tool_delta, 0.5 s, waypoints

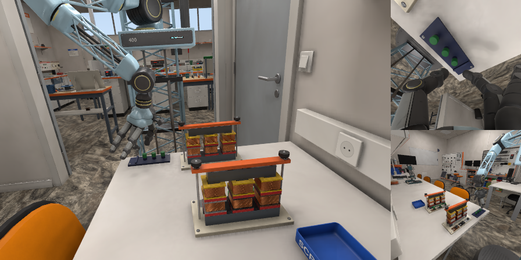R -247 341 808, -20 97 14, -55 1 -84, 31, tips 0 -29 176, 30 125 157, 0 26 178, -30 124 157. Camera 430, -2 34 94, 100 6 0

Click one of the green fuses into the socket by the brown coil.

R511497545500499501499t500500500i500499500m500500500
